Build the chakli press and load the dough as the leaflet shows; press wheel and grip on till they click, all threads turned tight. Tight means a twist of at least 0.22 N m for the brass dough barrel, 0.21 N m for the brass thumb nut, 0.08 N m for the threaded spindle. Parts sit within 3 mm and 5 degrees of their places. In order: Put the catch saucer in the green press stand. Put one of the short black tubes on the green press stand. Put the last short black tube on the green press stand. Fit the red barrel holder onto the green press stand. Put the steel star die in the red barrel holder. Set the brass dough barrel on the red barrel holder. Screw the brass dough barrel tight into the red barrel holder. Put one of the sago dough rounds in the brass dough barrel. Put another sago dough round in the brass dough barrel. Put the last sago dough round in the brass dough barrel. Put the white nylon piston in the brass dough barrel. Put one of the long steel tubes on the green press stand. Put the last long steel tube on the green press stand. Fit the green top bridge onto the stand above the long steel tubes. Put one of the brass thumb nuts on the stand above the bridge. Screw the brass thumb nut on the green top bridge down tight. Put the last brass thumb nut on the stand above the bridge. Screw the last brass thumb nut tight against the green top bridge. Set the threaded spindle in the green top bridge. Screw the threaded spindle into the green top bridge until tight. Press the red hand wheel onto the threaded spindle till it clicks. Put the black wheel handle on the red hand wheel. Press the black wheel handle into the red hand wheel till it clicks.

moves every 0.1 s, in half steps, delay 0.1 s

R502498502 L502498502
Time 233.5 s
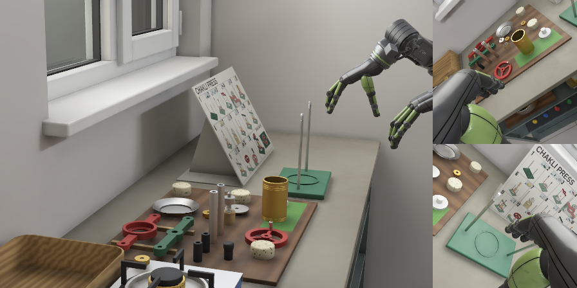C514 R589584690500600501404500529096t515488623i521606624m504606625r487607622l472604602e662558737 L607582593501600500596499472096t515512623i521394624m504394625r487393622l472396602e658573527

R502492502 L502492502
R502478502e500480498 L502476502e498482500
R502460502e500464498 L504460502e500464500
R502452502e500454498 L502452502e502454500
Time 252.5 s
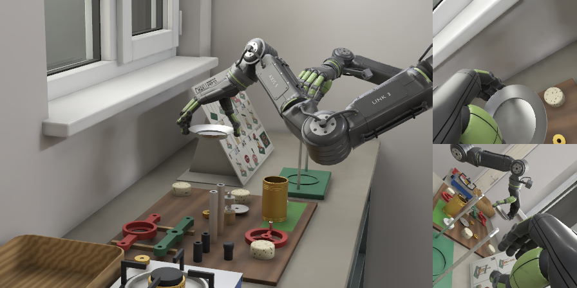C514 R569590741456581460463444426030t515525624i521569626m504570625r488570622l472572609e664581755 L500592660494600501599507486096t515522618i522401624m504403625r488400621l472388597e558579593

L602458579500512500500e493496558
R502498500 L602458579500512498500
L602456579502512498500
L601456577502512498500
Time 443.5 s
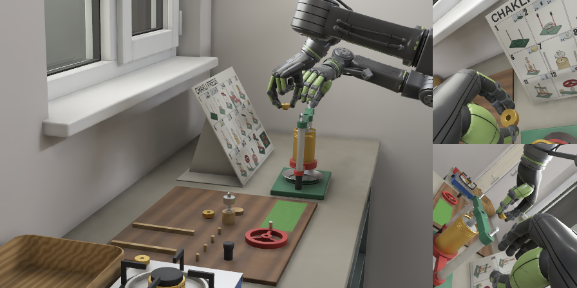C514 R569590741456581461463444426030t515525624i521570625m504570625r488570622l472572609e664581755 L550583706500600500599500515020t515472624i524438626m506437625r489458556l478458551e554521633

L580462572500464500500e574484605
L570470561500470500500e569500588
L549490543502478500500
L527518521502488500500
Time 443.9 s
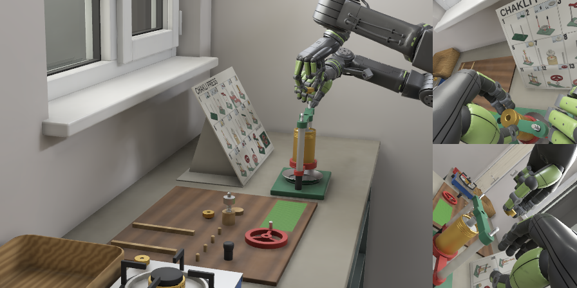C514 R569590741456581461463444426030t515525624i521570625m504570625r488570622l472572609e664581755 L566576722500600499592501539020t515472624i524438626m506437625r489458556l478458551e569519656

L507526507
hold
L499500496500500500500
L501498496
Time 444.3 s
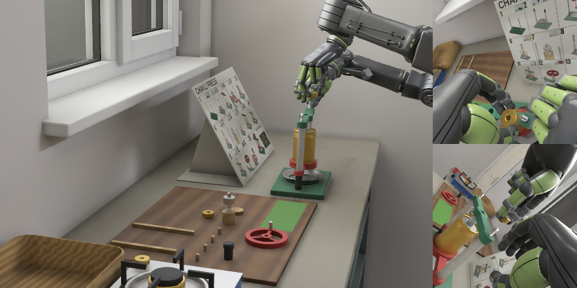C514 R569590741456581461463444426030t515525624i521570625m504570625r488570622l472572609e664581755 L568580724500600500591500542020t515472624i524438626m506437625r489458556l478458551e573523661

hold
L502498498
hold
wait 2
L499498494
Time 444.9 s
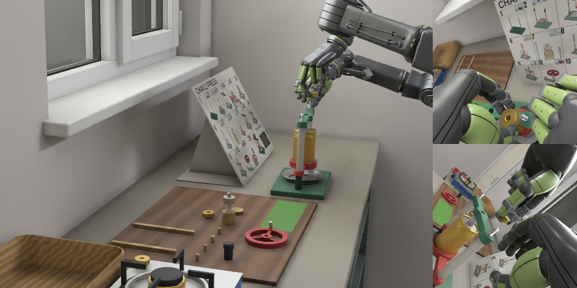C514 R569590741456581461463444426030t515525624i521570625m504570625r488570622l472572609e664581755 L568580724500600499591501542020t515472624i524438626m506437625r489458556l478458551e573523661

hold
L499498494
hold
hold
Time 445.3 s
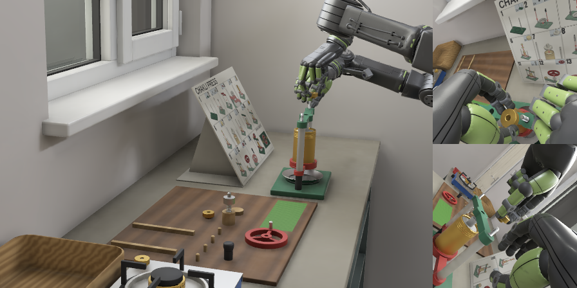C514 R569590741456581461463444426030t515525624i521570625m504570625r488570622l472572609e664581755 L568580723500600499591501542020t515472624i524438626m506437625r489458556l478458551e572523660

L502498498
L500500500
L498502502
L497504505
L497502505502500500500
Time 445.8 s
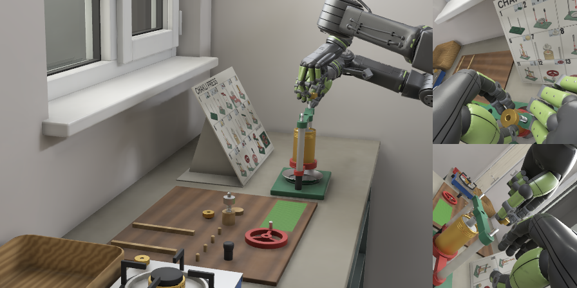C514 R569590741456581461463444426030t515525624i521570625m504570625r488570622l472572609e664581755 L568581724500600499591501542020t515472624i524438626m506437625r489458556l478458551e573523661

L497502505
L496502503
L498506500e502518508
L500508498e497526505
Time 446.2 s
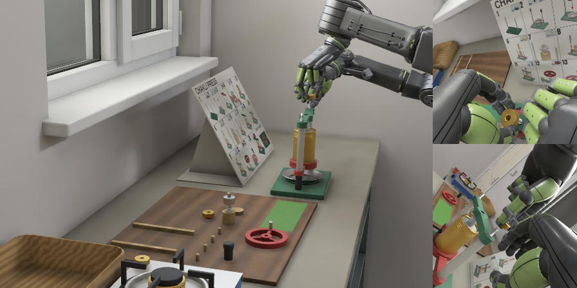C514 R569590741456581461463444426030t515525624i521570625m504570625r488570622l472572609e664581755 L567582726500600500591500542020t515472624i524438626m506437625r489458556l478458551e573525662

L502508498
L501498496
L502496498
hold
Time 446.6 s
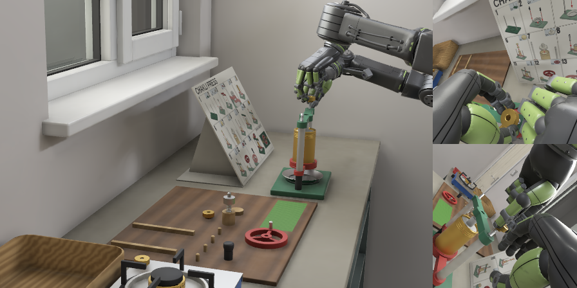C514 R569590741456581461463444426030t515525624i521570625m504570625r488570622l472572609e664581755 L567583725500600500591500542020t515472624i524438626m506436625r489458556l478458551e573527662

L502496498
hold
hold
hold
L502490498
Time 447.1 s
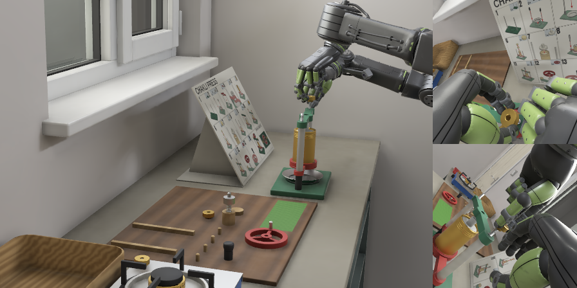C514 R569590741456581461463444426030t515525624i521570625m504570625r488570622l472572609e664581755 L567583726500600500591500542020t515472624i524438626m506436625r489458556l478458551e573527662

L502484498
hold
hold
hold
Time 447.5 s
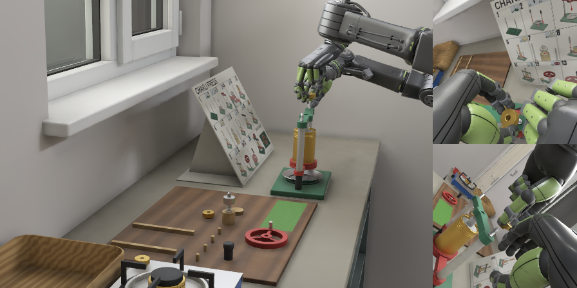C514 R569590741456581461463444426030t515525624i521570625m504570625r488570622l472572609e664581755 L567581726500600500591500542020t515472624i524438626m506436625r489458556l478458551e573526662

hold
L499500494
L499504494
L499506496
L499508496
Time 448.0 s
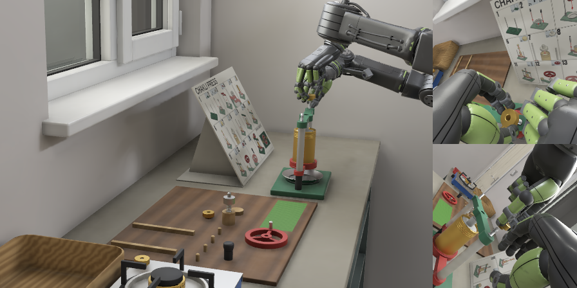C514 R569590741456581461463444426030t515525624i521570625m504570625r488570622l472572609e664581755 L567582725500600500591500542020t515472624i524438626m506436625r489458556l478458551e573527662

L499508496
L501508496
L502508498
L502510498
